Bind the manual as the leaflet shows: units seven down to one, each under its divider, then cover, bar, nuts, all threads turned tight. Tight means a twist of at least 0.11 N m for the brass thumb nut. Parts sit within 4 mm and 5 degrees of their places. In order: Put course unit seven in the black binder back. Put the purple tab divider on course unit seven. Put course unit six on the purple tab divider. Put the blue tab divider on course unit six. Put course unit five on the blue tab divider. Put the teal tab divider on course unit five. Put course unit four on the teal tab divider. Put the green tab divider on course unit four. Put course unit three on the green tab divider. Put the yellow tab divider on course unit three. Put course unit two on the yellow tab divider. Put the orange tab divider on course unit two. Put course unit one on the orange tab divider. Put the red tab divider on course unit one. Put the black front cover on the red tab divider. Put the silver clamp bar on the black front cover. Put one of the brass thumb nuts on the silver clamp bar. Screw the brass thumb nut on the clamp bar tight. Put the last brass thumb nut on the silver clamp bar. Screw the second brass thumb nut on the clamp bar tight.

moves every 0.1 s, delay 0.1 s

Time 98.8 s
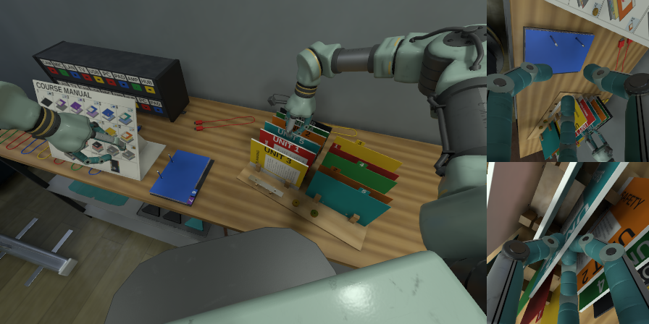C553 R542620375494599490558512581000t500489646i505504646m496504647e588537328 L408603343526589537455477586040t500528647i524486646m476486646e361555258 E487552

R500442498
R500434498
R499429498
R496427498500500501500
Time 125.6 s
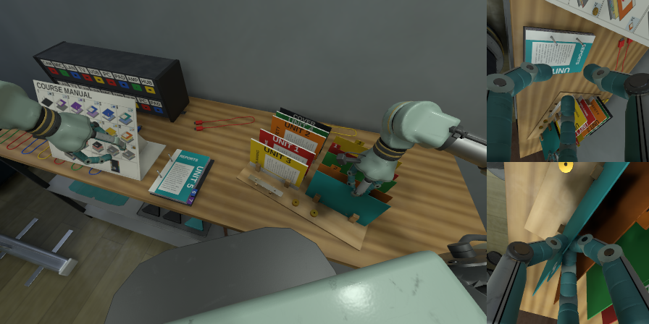C553 R580625321492599488557514581000t500492646i505504647m495504646e634568278 L408603343526589537455477586040t500528647i524486646m476486646e361555259 E487552

R500472497504500497500
R502462496504500497500
R504453494504500498500
R509444492
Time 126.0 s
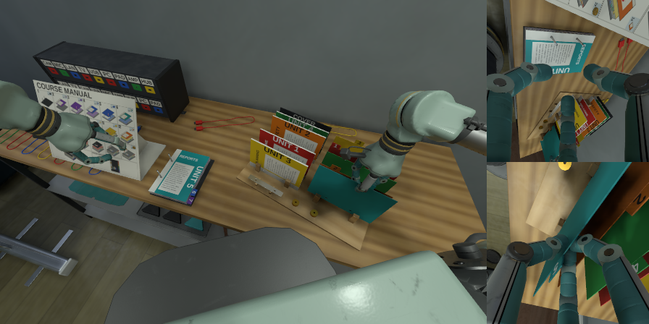C553 R580616320495600492558509581000t500492646i505504647m495504646e635564278 L408603343526589537455477586040t500528647i524486646m476486646e361555259 E487552

R513438489
R517433487t500530478
R519431486
R519434490502499500500
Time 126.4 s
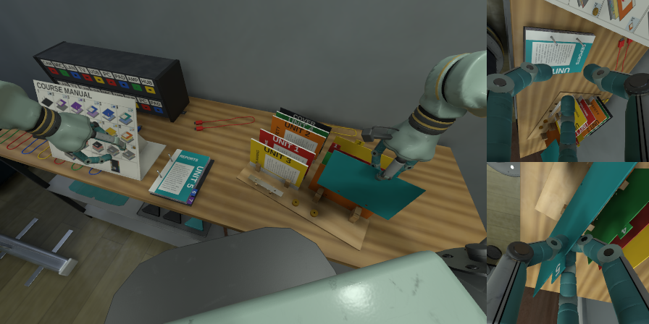C553 R583600318496600494558507581000t500493646i504504647m495504645e637550275 L408603344526589537455477586040t500528647i524486646m476486646e361555259 E487552

R516440497505498500500
R511454511511494499500e497515511
R506468527517492499500e494527521
R501482542523489498500e493530524
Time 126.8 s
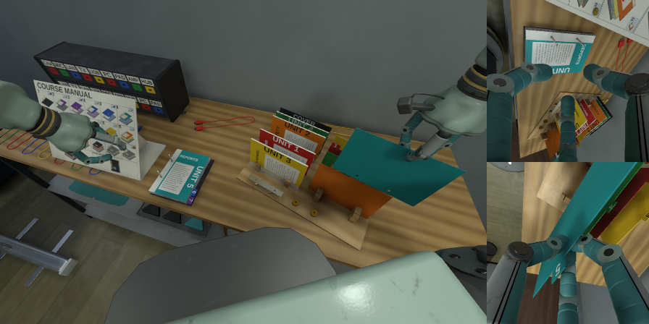C552 R588579319496600501555501584000t500493646i504504647m495504645e638545272 L408603344526589537455477586040t500528647i524486646m476486646e361555259 E487552

R498490552528488498500e492527519
R495494556530486497500e492530518
R493494558532486497500e489542520
R492492557532485497500e480555528
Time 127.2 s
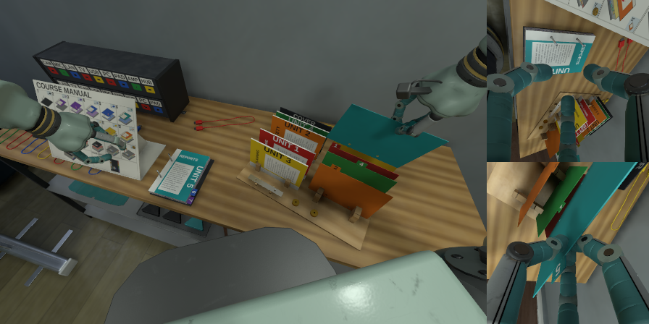C553 R588575336496596529543475587000t500493646i504504647m495504645e636553278 L408603344526589537455477586040t500528647i524486646m476486646e361555259 E487552

R491488555532486496500e474560532
R488482551531486494500e470557534
R485475547531487493500
R482469543531487491500e460546538
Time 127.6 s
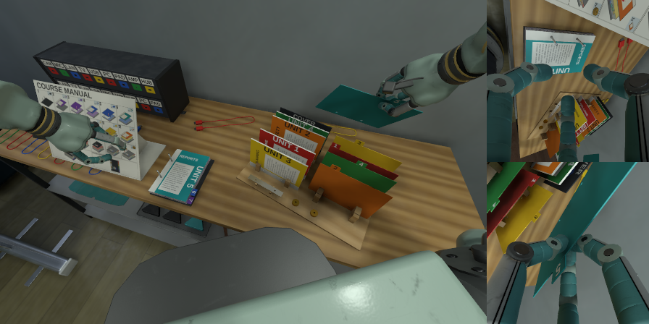C553 R585571355493581559527445579000t500493646i504504647m495504645e629570287 L408603344526589537455477586040t500528647i524486646m476486646e361555259 E487552

R481465541531488490500e453545540
R480463540531488490500
R480462540531488490500
R479462537531488489500
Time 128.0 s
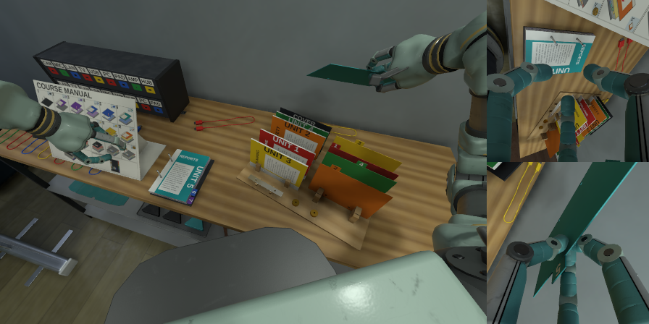C553 R579560369490558581510420558000t500493646i504504647m495504645e617584299 L408603343526589537455477586040t500528647i524486646m476486646e361555259 E487552

R479462534531489488500
R477461527531491486500e418532533
R475460521530492485500e429523525
R474458515530493483500e443516517
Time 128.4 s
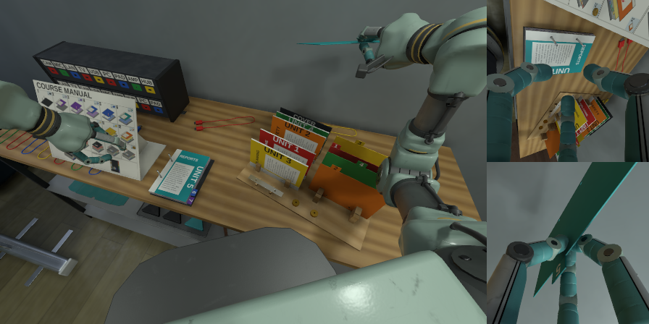C553 R572548380485530594493405529000t500493646i504504647m495504645e592597312 L408603343526589537455477586040t500528647i524486646m476486646e361555258 E487552

R473457511530494483500
R473456510531495482500
R473457509530495482500
R472459508530495482500
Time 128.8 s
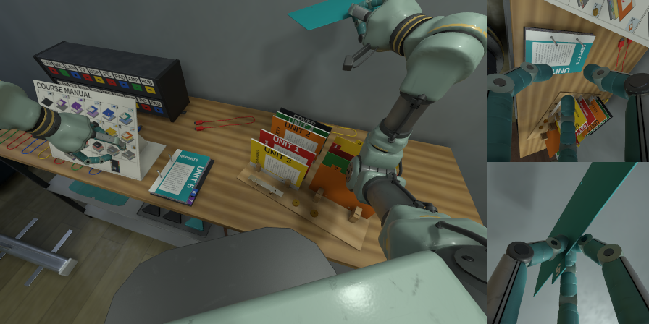C553 R563534385481502598474403497000t500493646i504504647m495504645e577601317 L408603343526589537455477586040t500528647i524486646m476486646e361555258 E487552

R471462506529496482500e482507500
R469466501529498481500e483509498
R467470497529499480500e485510497
R466474494529501479500
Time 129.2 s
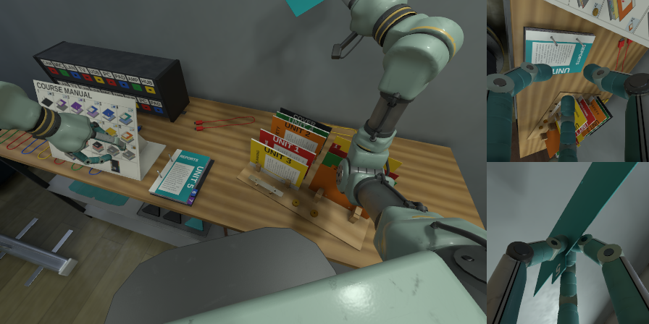C553 R553522387475476594456416467000t500493646i504504647m495504645e571603317 L408603343526589537455477586040t500528647i524486646m476486646e361555258 E487552

R465476492528501479500
R465478492528502479500
R465480492527503479500
R464487492527504478500
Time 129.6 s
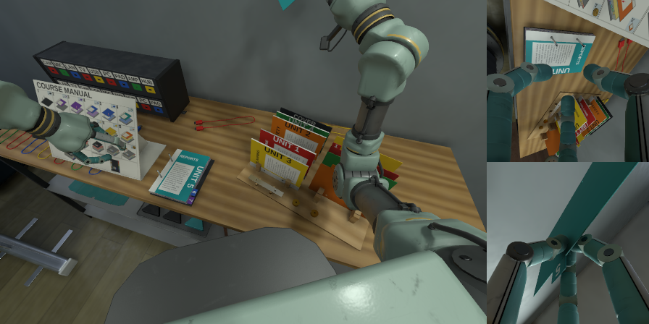C553 R542513385468456584439442446000t500493646i504504647m495504645e570605316 L408603343526589537455477586040t500528647i524486646m476486646e361555258 E487552

R462493491526504478500
R460502491525506477500
R459508491524507476500
R458513491524508476500
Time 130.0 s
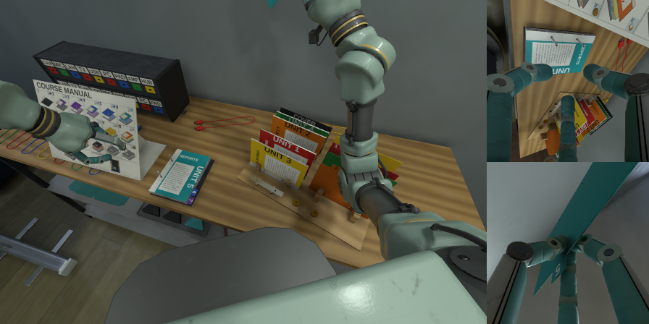C553 R529511383459443571425476438000t500493646i504504647m495504645e573606314 L408603343526589537455477586040t500528647i524486646m476486646e361555258 E487552

R460514492522507477500
R471511494516505483500
R484506496
hold
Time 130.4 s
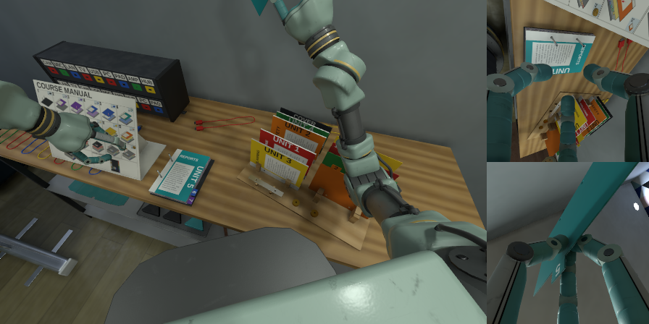C553 R517516381450439562419508442000t500493646i504504647m495504645e577606313 L408603343526589537455477586040t500528647i524486646m476486646e361555258 E487552

hold
R501498498501500500500
hold
hold
R501499499
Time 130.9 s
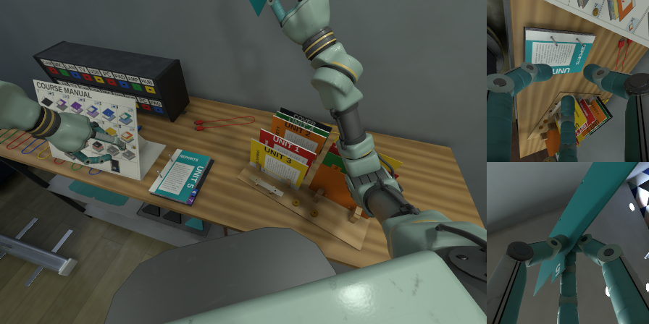C553 R516516381449439561419511443000t500493646i504504647m495504645e578606313 L408603343526589537455477586040t500528647i524486646m476486646e361555258 E487552

hold
R493505498503501496500
R480516496510504488500
R466530495515506481500
R457543495519508476500
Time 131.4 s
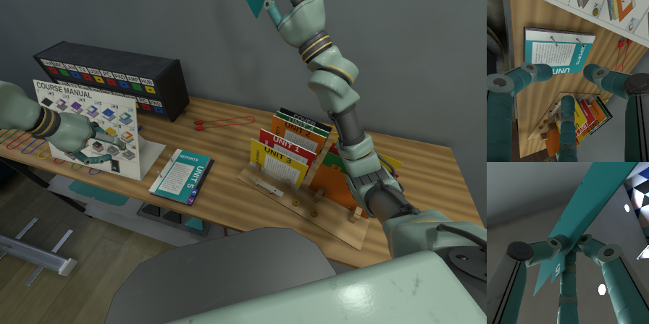C553 R512519380447439559418519445000t500493646i504504647m495504645e578606313 L408603343526589537455477586040t500528647i524486646m476486646e361555258 E487552

R453552495519508474500
R453557495519508473500
R455560494518507474500
R458563492516506475500
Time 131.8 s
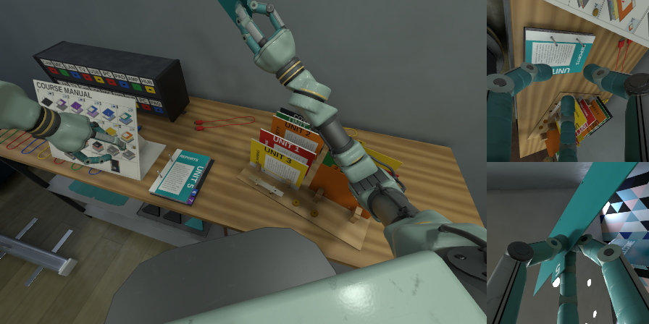C553 R497535379435444552424551460000t500493646i504504647m495504645e580607311 L408603343526589537455477586040t500528647i524486646m476486646e361555258 E487552

R461565490514504476500
R464567488513503477500
R467569487512502478500
R468570487511502479500
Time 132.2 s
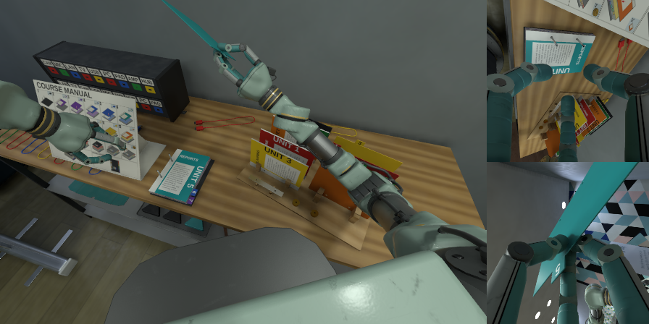C553 R484557376424455548439575474000t500493646i504504647m495504645e580609309 L408603343526589537455477586040t500528647i524486646m476486646e361555258 E487552

R469570486510501479500
R469570484510500480500
R472570480509499480500
R475569475509498481500
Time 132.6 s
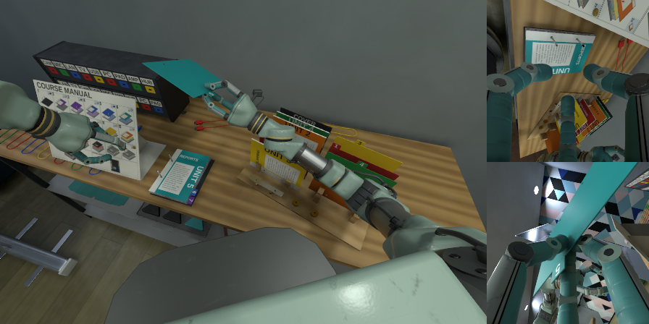C553 R474580372416468544457589484000t500493646i504504647m495504645e579613306 L408603343526589537455477586040t500528647i524486646m476486646e361555258 E487552

R478568471508497482500
R479568468508495483500
R480568467507495484500e495509492
R480568467507494484500e494508492
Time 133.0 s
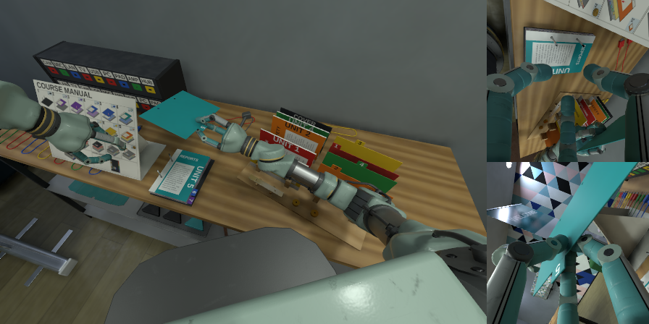C553 R466603363410482539476597491000t500493646i504504647m495504645e578616302 L408603343526589537455477586040t500528647i524486646m476486646e361555258 E487552

R481567468507495485500e492509493
R483564469507495485500e489510492
R486558473505496487500
R490549479504497490500
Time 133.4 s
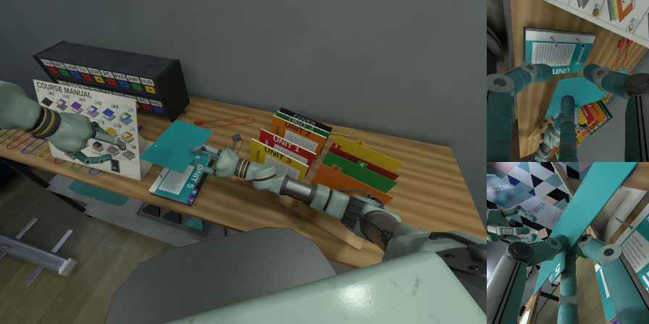C553 R460622355406493534491600497000t500493646i504504647m495504645e576620299 L408603343526589537455477586040t500528647i524486646m476486646e361555258 E487552

R493537487502498494500
R497526493
R499514497501499499500
R501506499
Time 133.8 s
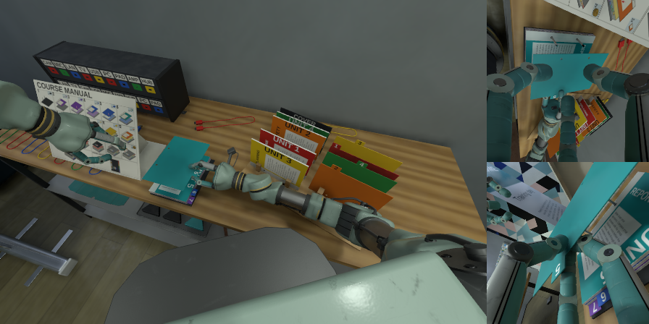C553 R457637349405500531500600500000t500493646i504504647m495504645e573623295 L408603343526589537455477586040t500528647i524486646m476486646e361555258 E487552

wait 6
R502498500
hold
hold
hold
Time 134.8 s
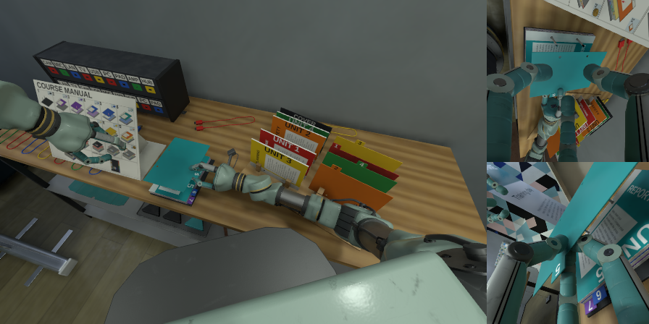C553 R457638349405500530501600501000t500493646i504504647m495504645e572624295 L408603343526589537455477586040t500528647i524486646m476486646e361555258 E487552

R498501500499500498500
R495504502499500495500
R493507503499500493500
R493508503499500492500
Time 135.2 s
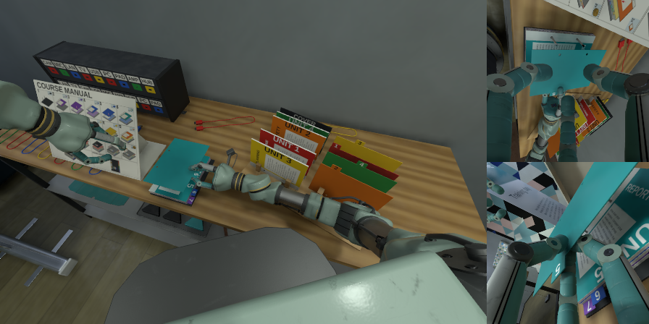C553 R456639350405503530503600500000t500493646i504504647m495504645e572623296 L408603343526589537455477586040t500528647i524486646m476486646e361555258 E487552

R496508501
R499507500
R501505500
R501503500
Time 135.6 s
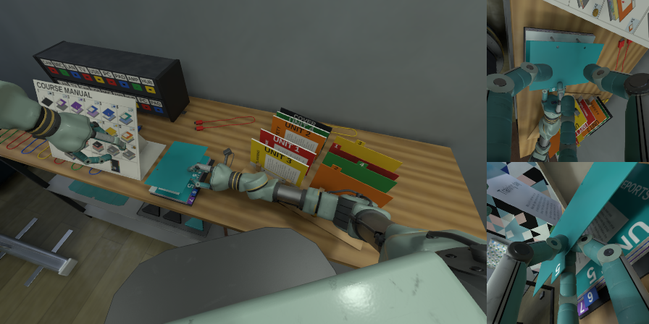C553 R454642350405509530509600499000t500493646i504504647m495504645e571620300 L408603343526589537455477586040t500528647i524486646m476486646e361555258 E487552

R500501501
R499500500
R499499499
R499499498
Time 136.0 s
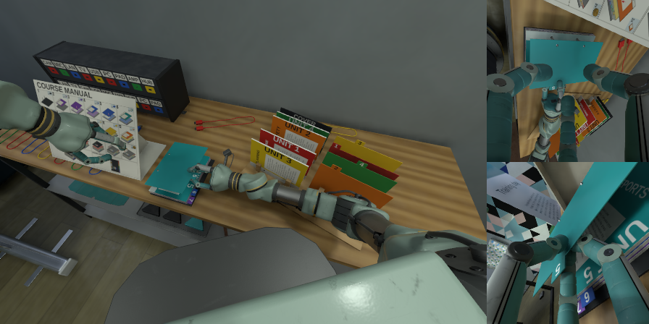C553 R454643351405509530509600499000t500493646i504504647m495504645e570621300 L408603343526589537455477586040t500528647i524486646m476486646e361555258 E487552

R501500497
hold
R502500498
R503500499
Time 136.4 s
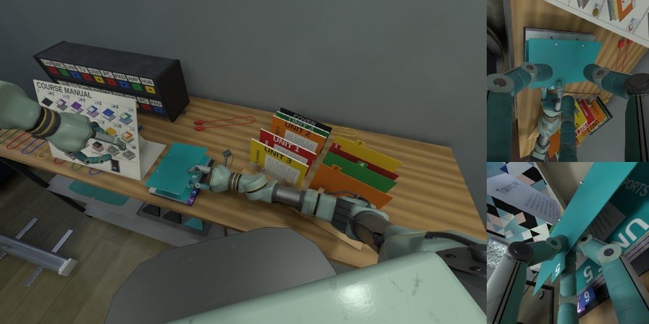C553 R454644350405509530509600499000t500493646i504504647m495504645e570621299 L408603343526589537455477586040t500528647i524486646m476486646e361555258 E487552

R502502500
R501505500
hold
hold
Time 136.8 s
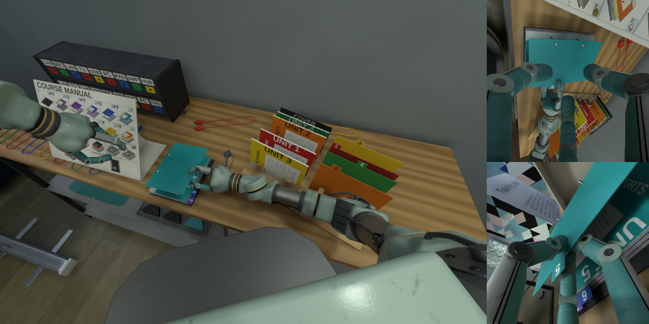C553 R454645350405509530509600499000t500493646i504504647m495504645e570622299 L408603343526589537455477586040t500528647i524486646m476486646e361555258 E487552

hold
hold
R501499499500500499500
R501500500500500498500
R501502500499500496500
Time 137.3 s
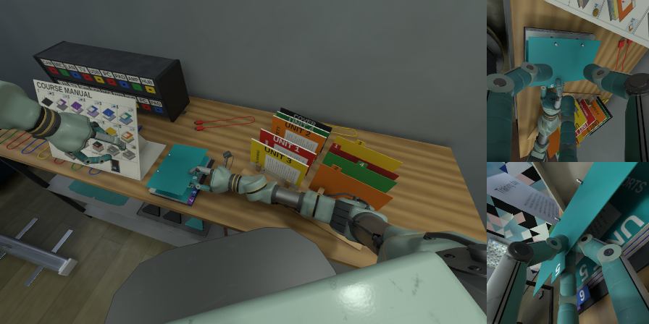C553 R454646350405510530510600499000t500493646i504504647m495504645e569622298 L408603343526589537455477586040t500528647i524486646m476486646e361555258 E487552

R501504500499500495500
R500504499499500494500
R500505500498500494500
R500504500498500494500
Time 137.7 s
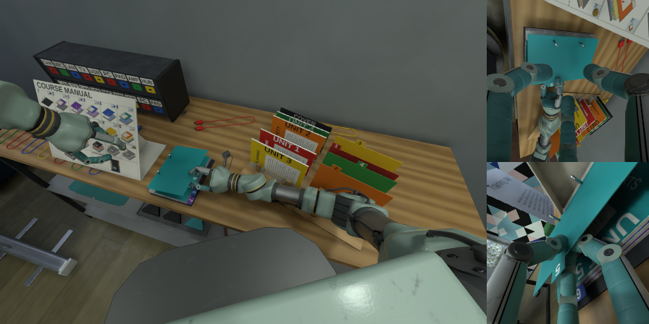C553 R454647350406515530515599498000t500493646i504504647m495504645e570620301 L408603343526589537455477586040t500528647i524486646m476486646e361555258 E487552

R501503500
hold
R501500499500500499500
hold
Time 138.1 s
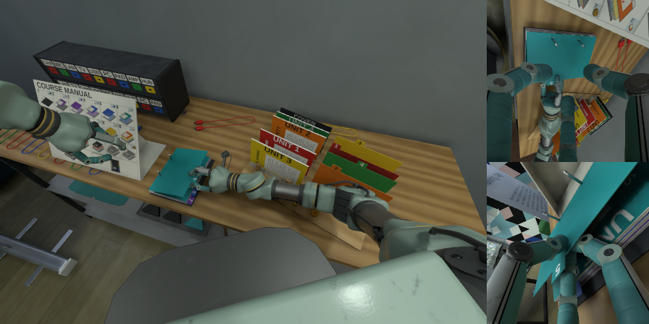C553 R454649351407520530520598496000t500493646i504504647m495504645e570617305 L408603343526589537455477586040t500528647i524486646m476486646e361555258 E487552

hold
hold
R502498499t500516490i479487484m519488485
Rt500501500i499500500m501500500
R503498498t500499500i501501500m499501500
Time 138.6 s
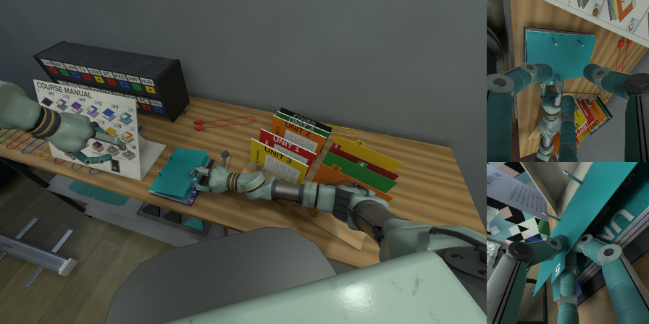C553 R454649351407520530520598496000t500493646i505504647m495504645e570616305 L408603343526589537455477586040t500528647i524486646m476486646e361555258 E487552

R503498498t500498500i502501500m498501500
R504498498t500497499i503501499m498501499
R505497498t500492499i508504499m494503499
R509497497t500489499i510505499m491504500
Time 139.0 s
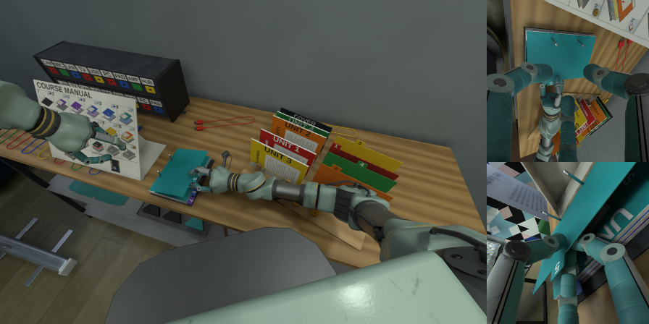C553 R454649350407520530520598496004t500489646i507506647m492506646e571616305 L408603343526589537455477586040t500528647i524486646m476486646e361555258 E487552

R513496496t500493501i509504500
R517496494t500497501
R520494493
R522494492i501500500
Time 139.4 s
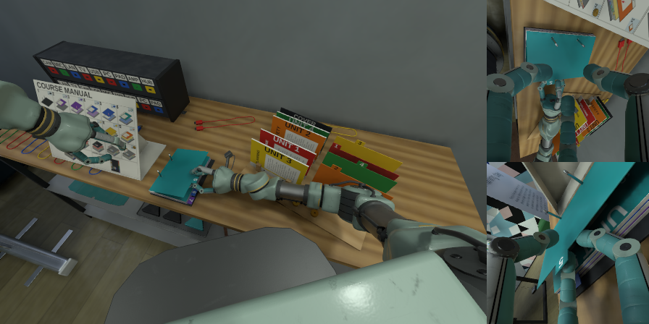C553 R457648350407520530520598496023t500480647i517510647m484510646e574616304 L408603343526589537455477586040t500528647i524486646m476486646e361555258 E487552

R524492492
R524488492m499500500
R524481493
R522470496502498498500
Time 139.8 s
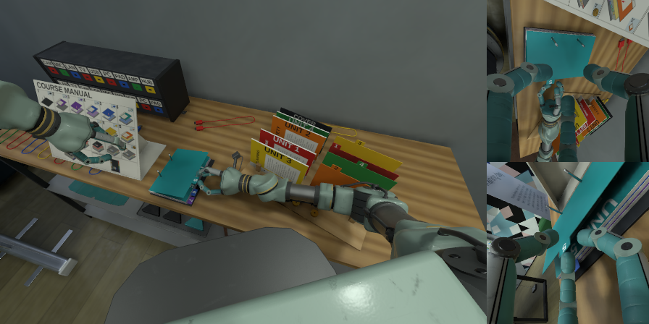C553 R464646347407520530520598496024t500480647i517510647m483510646e581614303 L408603343526589537455477586040t500528647i524486646m476486646e361555258 E487552

R522459500504496496500
R524448506508492493500
R529442511511488490500
R533440515514485487500
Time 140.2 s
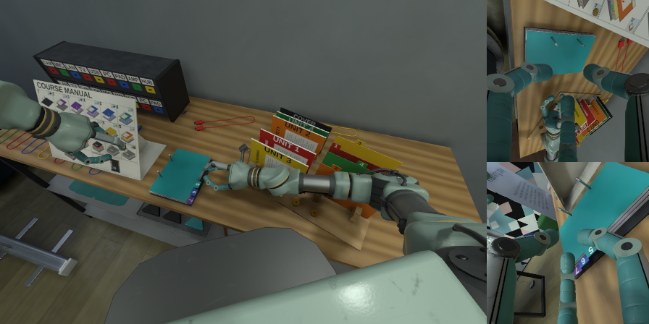C553 R471635347407522528523597500024t500480647i517510647m483510646e590603309 L408603343526589537455477586040t500528647i524486646m476486646e361555258 E487552

R536442518516483484500
R539447519517482482500
R542450521518482480500
R543454522518482479500e504400511 Le501500503
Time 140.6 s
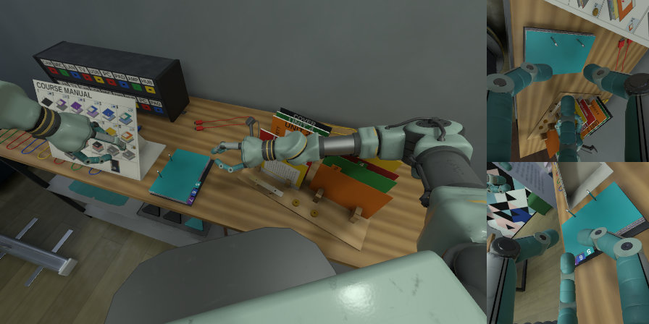C553 R481618351407534516536591521024t500480647i518510647m483510646e598572321 L408603343526589537455477586040t500528647i524486646m476486646e361555258 E487552

R544458523518482477500
R545462523518482476500
R545465523518483475500
R545469523517484474500e493441493
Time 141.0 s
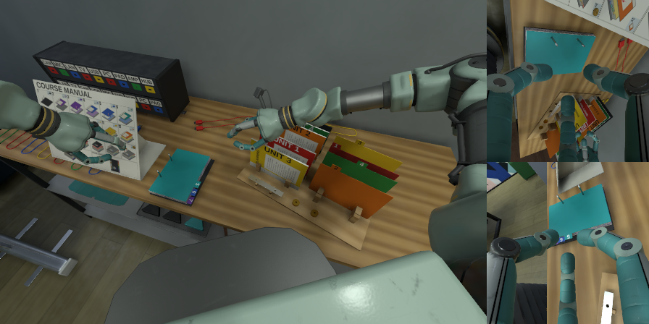C553 R495605358415552507549574546024t500480647i518510647m483510646e600541323 L408603343526589537455477586040t500528647i524486646m476486646e361555258 E487552

R545473523516484473500e493454493
R546477524515485472500e493465494
R548481524514487471500e492471495
R549485524513488470500e491478497
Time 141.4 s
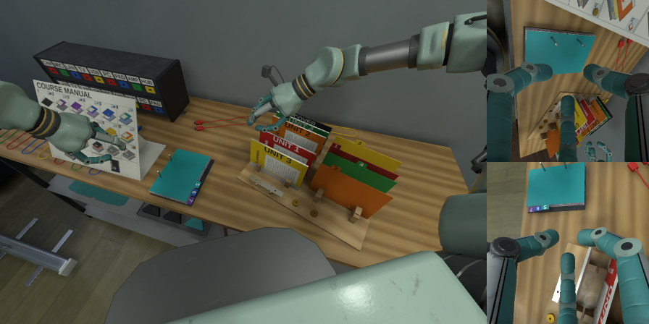C553 R510597365432573505557548567024t500480647i518510647m483510646e599525320 L408603343526589537455477586040t500528647i524486646m476486646e361555258 E487552

R549489524512490469500e491486500
R551494525511491468500e490492503
R552500526510493468500e489498506
R554509527509496468500e487503509
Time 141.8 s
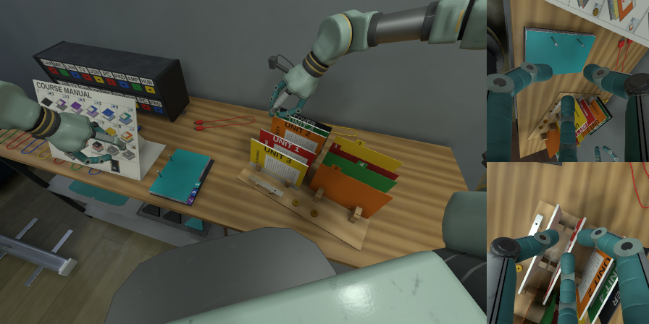C553 R526594373459591509559519579024t500480647i518510647m483510646e597519319 L408603343526589537455477586040t500528647i524486646m476486646e361555258 E487552

R554518527508498468500e486512513
R551527526506500470500e487521515
R548533524504502473500e487529517
R539532519503502479500e489531516
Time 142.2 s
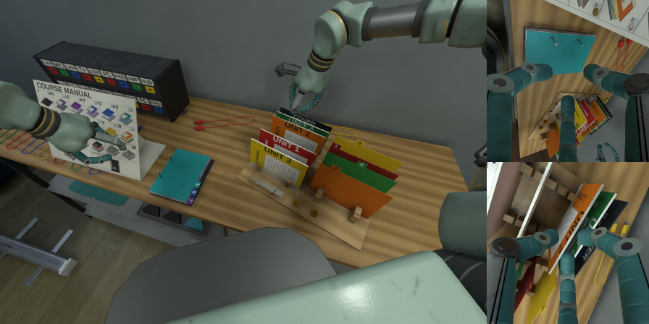C553 R544599382491598516558492581024t500480647i518510647m483510646e594521321 L408603343526589537455477586040t500528647i524486646m476486646e361555258 E487552

R529527514502502484500e490527513
R518517508502501490500e492515508
Re493508506
hold
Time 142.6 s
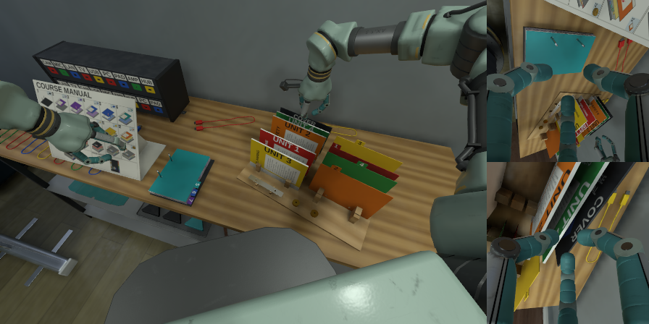C553 R555609388511598518556479580024t500480647i518510647m483510646e592529325 L408603343526589537455477586040t500528647i524486646m476486646e361555258 E487552

R501500498
hold
hold
R502502500497501502500
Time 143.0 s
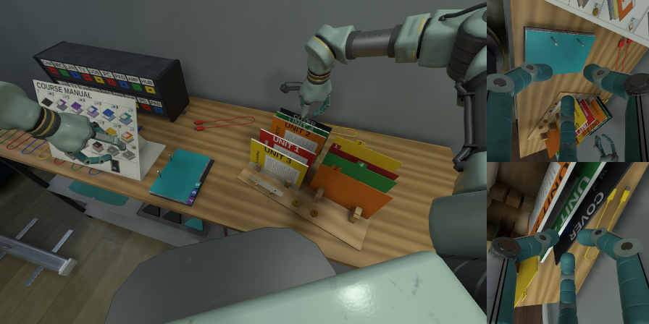C553 R556610388513597519556477580024t500480647i518510647m483510646e592529325 L408603343526589537455477586040t500528647i524486646m476486646e361555258 E487552

R503506502493501504500
R505512504489501508500
R505517505486500510500
R505520505487500510500
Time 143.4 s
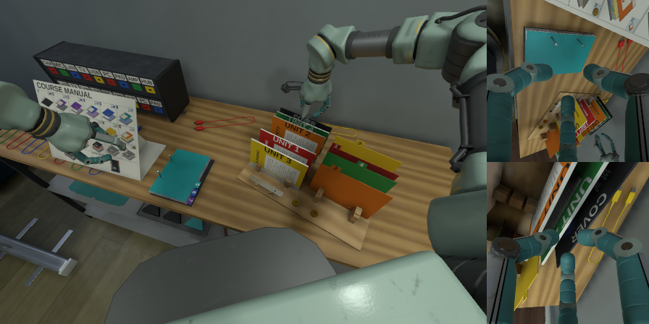C553 R557611389510599513557484580024t500480647i518510647m483510646e591531326 L408603343526589537455477586040t500528647i524486646m476486646e361555258 E487552

R504521503490500508500
R502520501
R501518499
R500514499
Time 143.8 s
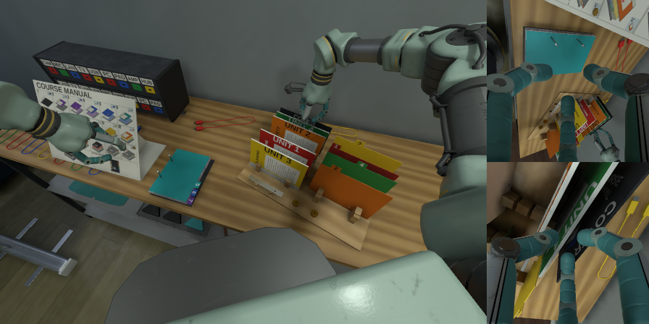C553 R558618390501600500558499581024t500480647i518510647m483510646e588538329 L408603343526589537455477586040t500528647i524486646m476486646e361555258 E487552

R501510499
R500505499
hold
R500500498
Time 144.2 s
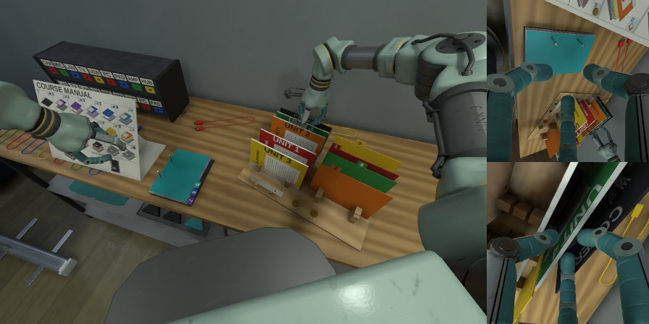C553 R558623390500600500558500581024t500480647i518510647m483510646e587541329 L408603343526589537455477586040t500528647i524486646m476486646e361555258 E487552

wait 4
R500499498
hold
hold
Rt500504500i496498500m503498500
Rt500505500i496497500m504498500
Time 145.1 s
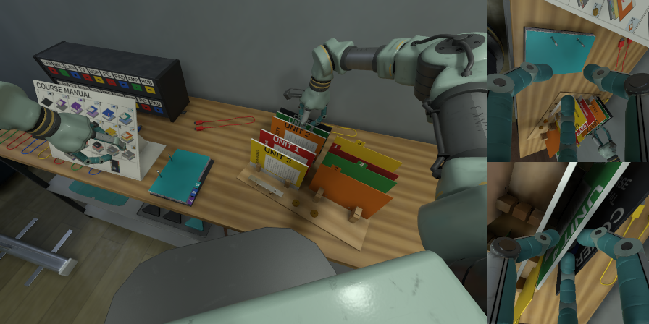C553 R558623390500600500558500581024t500481647i517510647m483510646e587541329 L408603343526589537455477586040t500528647i524486646m476486646e361555258 E487552

Rt500505500i496497500
Rt500505500i496497500m504498500
Rt500505500i495497500m504498500
Rt500505500m504498500
